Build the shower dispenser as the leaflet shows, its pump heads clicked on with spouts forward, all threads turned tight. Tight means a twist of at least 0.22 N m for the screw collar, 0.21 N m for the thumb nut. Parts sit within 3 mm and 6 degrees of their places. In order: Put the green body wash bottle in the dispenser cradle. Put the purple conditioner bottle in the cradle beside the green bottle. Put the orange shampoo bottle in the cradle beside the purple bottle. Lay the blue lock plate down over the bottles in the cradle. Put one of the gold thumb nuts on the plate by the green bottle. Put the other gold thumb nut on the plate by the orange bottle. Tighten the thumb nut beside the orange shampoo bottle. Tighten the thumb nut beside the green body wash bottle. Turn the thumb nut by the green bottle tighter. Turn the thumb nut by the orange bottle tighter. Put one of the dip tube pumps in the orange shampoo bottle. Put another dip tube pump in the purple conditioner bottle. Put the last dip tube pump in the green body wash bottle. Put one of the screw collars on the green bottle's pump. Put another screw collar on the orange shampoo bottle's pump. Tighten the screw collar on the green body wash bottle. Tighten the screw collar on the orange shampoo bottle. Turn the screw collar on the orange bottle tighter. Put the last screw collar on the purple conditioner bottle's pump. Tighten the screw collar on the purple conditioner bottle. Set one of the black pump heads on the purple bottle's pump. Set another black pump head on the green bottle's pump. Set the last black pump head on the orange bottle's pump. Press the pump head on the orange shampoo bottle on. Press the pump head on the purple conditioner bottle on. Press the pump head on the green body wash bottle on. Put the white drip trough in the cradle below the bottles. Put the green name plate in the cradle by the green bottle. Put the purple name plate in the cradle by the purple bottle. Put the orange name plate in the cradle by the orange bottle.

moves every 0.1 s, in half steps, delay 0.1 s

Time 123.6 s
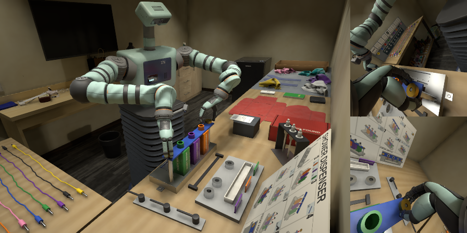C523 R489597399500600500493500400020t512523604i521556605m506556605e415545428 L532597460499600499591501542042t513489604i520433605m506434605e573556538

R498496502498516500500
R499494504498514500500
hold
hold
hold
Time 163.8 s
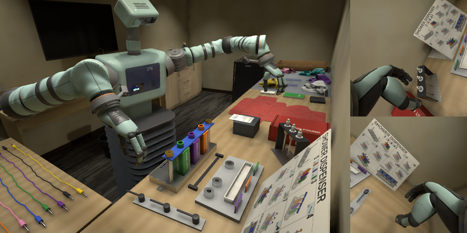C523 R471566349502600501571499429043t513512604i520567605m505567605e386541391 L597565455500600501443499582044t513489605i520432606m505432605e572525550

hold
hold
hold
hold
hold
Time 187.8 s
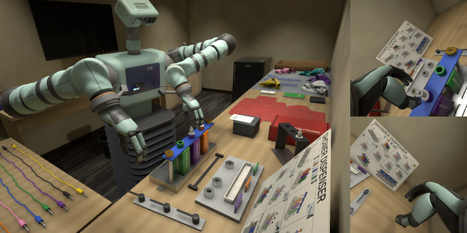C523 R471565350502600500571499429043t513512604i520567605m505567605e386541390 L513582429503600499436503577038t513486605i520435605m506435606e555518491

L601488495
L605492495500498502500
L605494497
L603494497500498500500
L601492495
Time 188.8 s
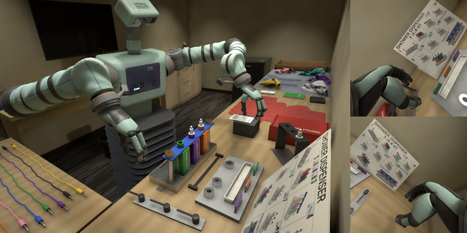C523 R471565351502600500571499429043t513512604i520567605m505567605e386541390 L569577425501600500433501575038t513486605i520435605m506435606e570526516

L601492495
L600494493
L601494495500498498500
L601492495500496500500
L584504494
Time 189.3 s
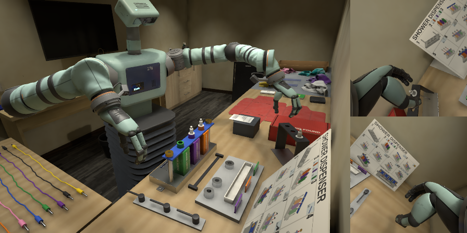C523 R471565351502600500571499429043t513512604i520567605m505567605e386541390 L598576423500600500432500574038t513486605i520435605m506435606e570530514

L558528497
L532542498
L510542500
L498530502
hold
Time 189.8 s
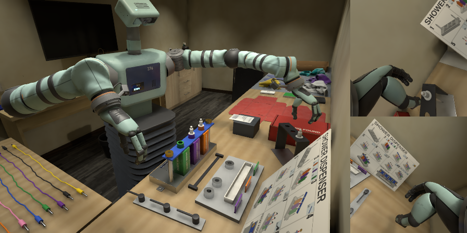C523 R471565351502600500571499429043t513512604i520567605m505567605e386541390 L613583422499600500432499573038t513486605i520435605m506435606e568537508

L496500503
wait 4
L496496503
hold
hold
L496518501t500496500i500503500m500504500
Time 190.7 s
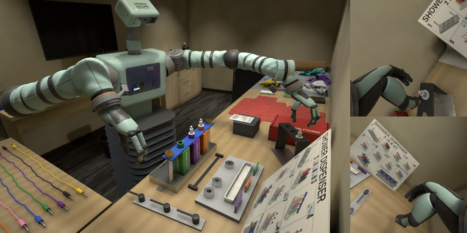C523 R471565351502600500571499429043t513512604i520567605m505567605e386541390 L612585422500600500432500573038t513486605i520435605m506435606e568538508

L496540501t500494500i500505500m500506500
L498544500t500494500i500505500
L498540502t500495500i500505500m500506500
L496528503t500495500i500505500m500506500
L496516503t499495500i500505500m500506500
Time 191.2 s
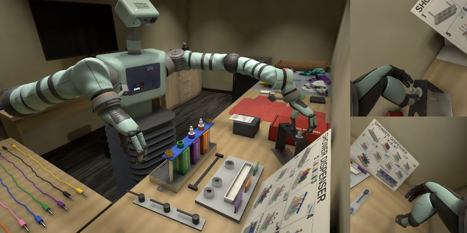C523 R471565351502600500571499429043t513512604i520567605m505567605e386541390 L612596421500600500432500573025t513479605i520441605m506442606e568544507

L496506503t499495500i500505500m500506500
Lt500495500i500505500m500506500
Lt500495500i500505500m500506500
Lt500495500i500505500m500506500
Lt500494500i500505500m500501499
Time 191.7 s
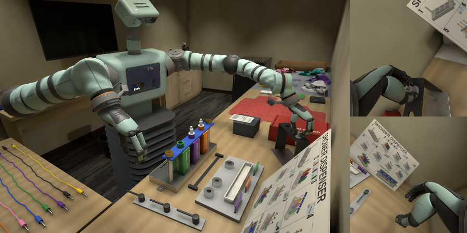C523 R471565351502600500571499429043t513512604i520567605m505567605e386541390 L612597421500600500432500573011t513473605i520449605m506450606e568544507

Lt500499500i500505500
Lt500500499i500506500
L499494504t500493498i499502499m499505498
L499480504t501486496i498504498m499508498
L498460502t501484495m499508497
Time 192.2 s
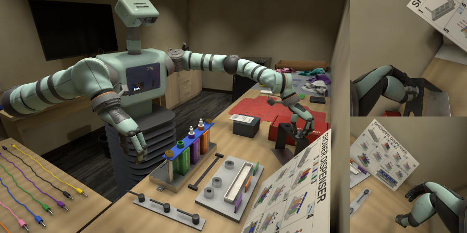C523 R471565351502600500571499429043t513512604i520567605m505567605e386541390 L612597421500600500432500573008t513472605i521454606m506450606e568544507

L498440502i499505498e500468498
L499426504m500508496
L498410502i499506497
L498400502m500509496
L496396503
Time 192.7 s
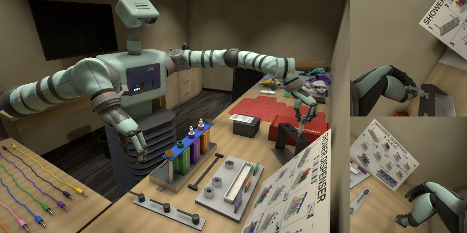C523 R471565351502600500571499429043t513512604i520567605m505567605e386541390 L612580421500600500432500573005t513470605i520453605m506451606e568535508

L494398503t501486495
L476410502500502500500i498506498
L451426499500504500500t500485495
L426454498500506500500e499470516
L406478495500506500500t500483494i498508497m499510495e501476518
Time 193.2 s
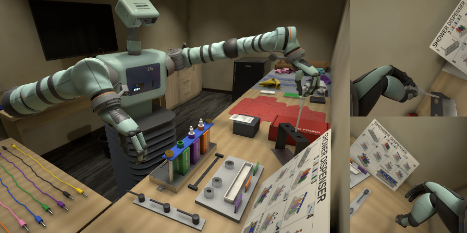C523 R471565351502600500571499429043t513512604i520567605m505567605e386541390 L607555421500600500433500574005t513470605i520453605m506451606e567524508

L400488496500508500500m499511495e501480514
L399492494500508502500
L397490493500508502500
L397492495500510502500
L395490495500510502500
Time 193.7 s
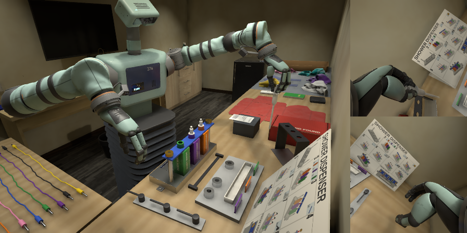C523 R471565351502600500571499429043t513512604i520567605m505567605e386541390 L580552419501600500438501578005t513469605i520453605m506451606e567518512

L395490495500508502500
L397490495500508502500
L399490494500508502500
L399490494500508500500
L397488495500510500500
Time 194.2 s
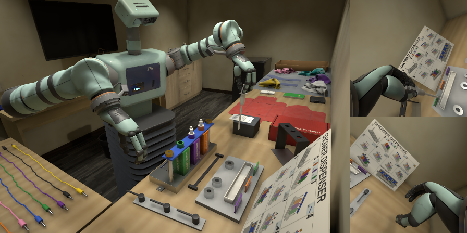C523 R471565351502600500571499429043t513512604i520567605m505567605e386541390 L551549417500600500445500583005t513469605i520453605m506451606e563512507

L398488497500510502500
L400490496500508502500
L400490496500508500500
L399488494500508500500
L399488494498508502500
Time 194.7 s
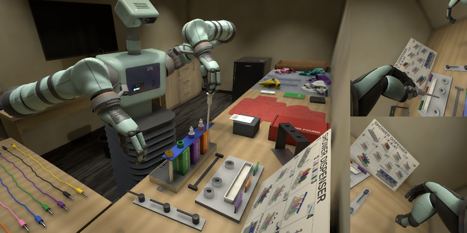C523 R471565351502600500571499429043t513512604i520567605m505567605e386541390 L523547415501600500452500588005t513469605i520453605m506451606e554505498

L402492496498508502500
L420508499500508502500
L441526501500506500500
L470536502
L492536501
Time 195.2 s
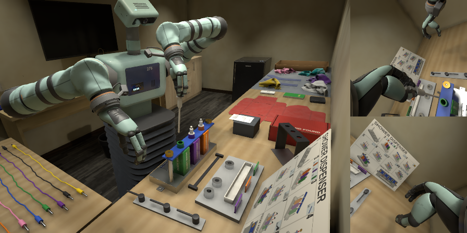C523 R471565351502600500571499429043t513512604i520567605m505567605e386541390 L499549413501600500458500591005t513469605i520453605m506451606e543502488

L501520504
hold
hold
hold
hold
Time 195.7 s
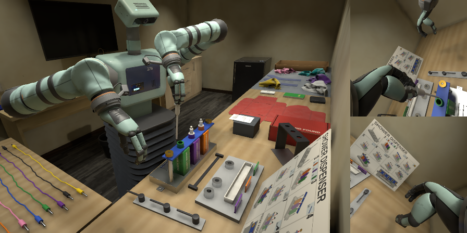C523 R471565351502600500571499429043t513512604i520567605m505567605e386541390 L498554413500600500458500591005t513469605i520453605m506451606e543504486

hold
L503498504
hold
hold
hold
L501498504502500498500
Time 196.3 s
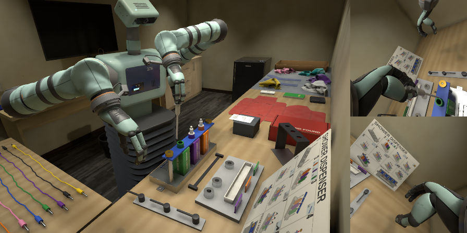C523 R471565351502600500571499429043t513512604i520567605m505567605e386541390 L498554413500600500458500591005t513469605i520453605m506451606e543504486

L501500504503500495500t499483494i499507498
L501502504503500493500
L501504504504500491500
L501502504504500491500
L499500504503500493500
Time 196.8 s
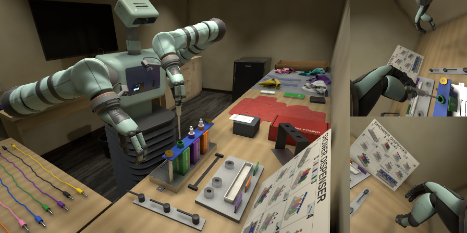C523 R471565351502600500571499429043t513512604i520567605m505567605e386541390 L498556414506600503458500591005t512469605i520453605m506450606e541503485

hold
hold
hold
L498502500
L496510499
L496520499
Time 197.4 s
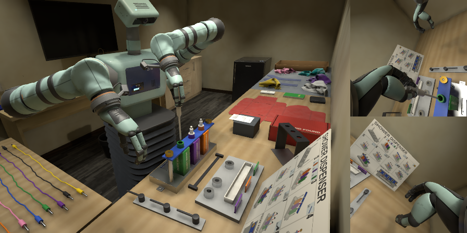C523 R471565351502600500571499429043t513512604i520567605m505567605e386541390 L498557413508600504458500591005t512470605i520453605m506450606e540503484

L498528502
L501540504
L501548504
L501556504
L503560506
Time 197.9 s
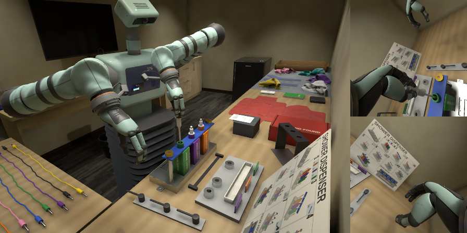C523 R471565351502600500571499429043t513512604i520567605m505567605e386541390 L498568413508600504458500591005t512470605i520453605m506450606e540508481

L501558506t501483493
L501552504
L501538504
L501524504
L501522504
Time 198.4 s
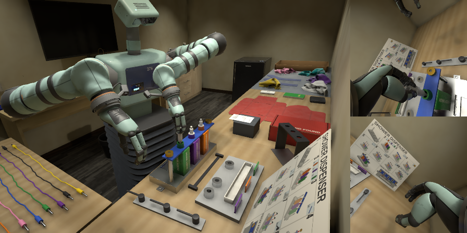C523 R471565351502600500571499429043t513512604i520567605m505567605e386541390 L498583413508600504458500591005t512469605i520453605m506450606e541517478

L501526504
L501526504
L501526504
L501524504
L500518502
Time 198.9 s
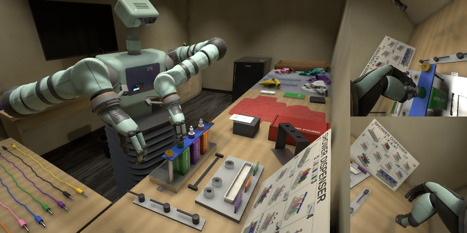C523 R471565351502600500571499429043t513512604i520567605m505567605e386541390 L498590414508600504458500591005t512469605i520453605m506450606e541522477

hold
L499500504
hold
Lt502483494m499512494
R503498504500498500500t500497500i500503500m500503500 Lt502487496i499505498m499509496
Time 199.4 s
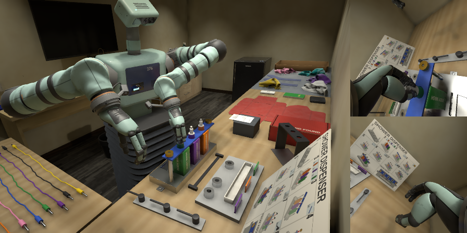C523 R471565351502600500571499429043t513512604i520567605m505567605e386541390 L498592414508600504458500591005t512469605i520453605m506450606e541523476

R512506510500492500500t500491500i500509500m500509500 Lt500496499i500502499m500503499
R522514518500484500500 Lt499500500i500499500m500499500
R533524526500474500500 Lt499501500i500498500m500498500
R545534534498468500500m500502500 L500494502t500501500i499498500m500498500
R549538536498464500500 L500476502t500502500i500497500m500498500
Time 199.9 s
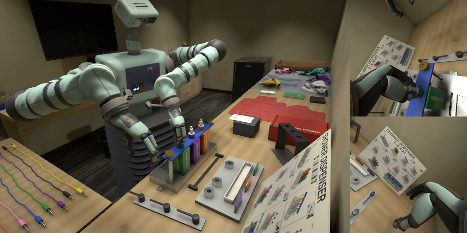C523 R477570355501600501581499441059t512504604i520575605m505576605e389545389 L498592414508600504458500591009t512472605i521452605m506448606e541523476

R552536537500462500500 L505456505t500505499i500493500m500495499
R550536537500462500500 L519438513t500510499i500489500m500491499
R550538537500464500500 L536430520t501508499m500493499
R552538539500464500500 L561450531498498502500t501505500
R552538537500462500500 L583474539498494502500i500498500m499499500
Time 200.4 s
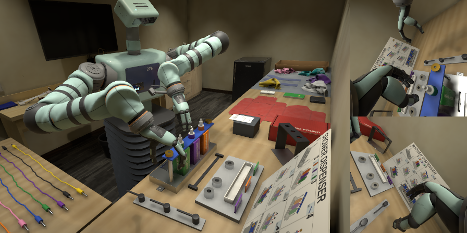C523 R491582364501600501596500473060t513503604i520576605m505576605e399554388 L504579416508600504458500591027t512480604i520441605m506440605e545516482

R552538537498462500500 L593484542500494502500
R550536537498464498500 L593484542500496502500
R549536536500464498500 L589484542498496500500m500501500
R549538536500462500500 L590484544498494500500
R548538538500462500500 L590484544500494502500
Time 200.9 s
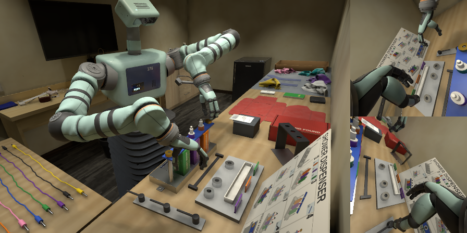C523 R506593373501600501600499509060t513503604i520576605m505576605e412563390 L529575427506600502454501589028t513481604i520440605m505440605e561515502

R548538538498464500500 L589484542500496502500
R549536536498464500500 L591484542500496502500
R547538534500466500500 L591484542498494502500
R535548526500474500500 L589484542498494500500
R521556516498482498500 L589484542500496500500
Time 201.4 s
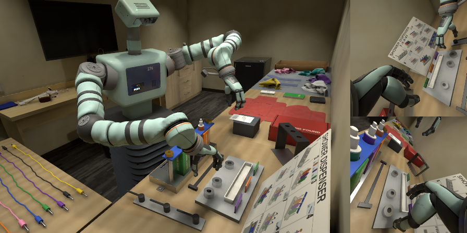C523 R520607383500600501590500544060t513503604i520576605m505576605e433569396 L558571440503600502449500586028t513481604i520440605m505441605e571517529

R508552509 L589484540500496502500
R499540504 L587484541498494502500
R496522503500500500500 L587484541498494500500
L587484541500496500500
L587484541500496502500
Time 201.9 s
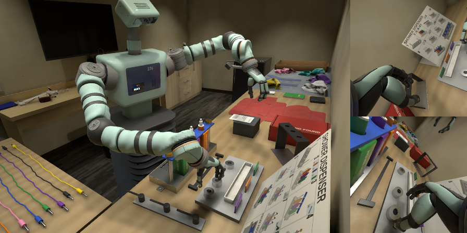C523 R521616384500600500588500548060t513503604i520576605m505576605e435573399 L580568449501600501446500584028t513481604i520440605m505441605e572518542

L580484538498494500500
L563488531
L543490521500498500500
L520494510
hold
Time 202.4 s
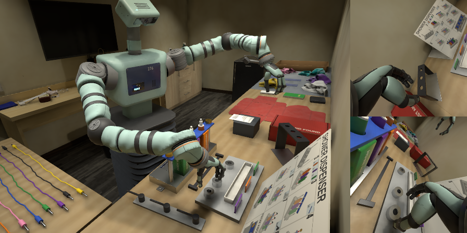C523 R522616384500600500588500548060t513503604i520576605m505576605e435573399 L599565458500600500443500582028t513481604i520440605m505441605e571520550

hold
hold
hold
hold
R496496499 L496496499
L493496497
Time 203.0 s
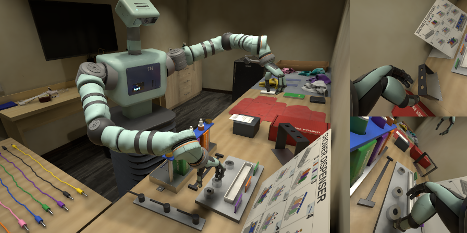C523 R521616384500600500588500548060t513503604i520576605m505576605e435573399 L599565457500600500443500582028t513481604i520440605m505441605e571520550

hold
hold
L496496501
hold
R496506501t500506500i500494500m500495500 L491502496500502500500t500505500i500495500m500495500
R496528499 L477512486500506500500t500511500i500490500m500489500
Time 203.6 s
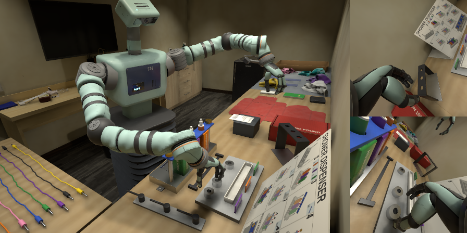C523 R521616384500600500588500548060t513503604i520575605m505576605e435573399 L598565457500600500443500582028t513481604i520440605m505441605e571520550

R496542499t500506500i500494500m500495500 L461524475500514500500t500515500i500485500m500485500
R496542501t500505500i500494500m500495500 L444538462500520500500t500512500m500488500
R496536503t500505500i500495500m500495500 L432548454500522500500e509518460
R498524500t500505500i500495500m500495500 L428550450498524500500e508518454
R498512500t500504500i500495500m500495500 L428550450498526500500
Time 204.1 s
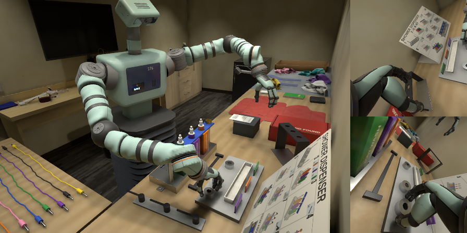C523 R521627384500600500588500548043t513512604i520566605m505567605e436577402 L585576447500600500457500590059t513496605i520425605m505425605e573523544

Rt500504500i500495500m500495500 L428552450500526500500
R496498501t500504500i500496500m500495500 L430552452500524500500
Rt500504500i500496500m500495500 L430552452498524500500
Rt500504500i500496500m500495500 L428552450498526500500
R498496502t500499500i500501500m500495500 L428550450500526500500
